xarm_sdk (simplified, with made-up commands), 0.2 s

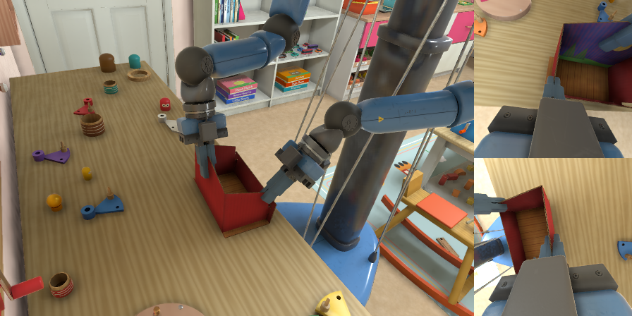R 490 22 103, 3 37 -93, 100 -9 0, 5. L 398 125 79, 70 -6 -71, -9 -100 0, 1. Camera 736 512 560, -44 -67 -61, -86 50 7
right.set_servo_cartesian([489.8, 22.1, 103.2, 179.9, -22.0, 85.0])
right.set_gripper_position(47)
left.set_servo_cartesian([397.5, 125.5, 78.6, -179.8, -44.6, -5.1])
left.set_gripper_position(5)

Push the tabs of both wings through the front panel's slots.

right.set_servo_cartesian([489.1, 22.3, 103.1, 179.9, -21.9, 85.4])
right.set_gripper_position(0)
left.set_servo_cartesian([398.7, 125.7, 77.4, -179.5, -43.9, -5.2])
left.set_gripper_position(177)
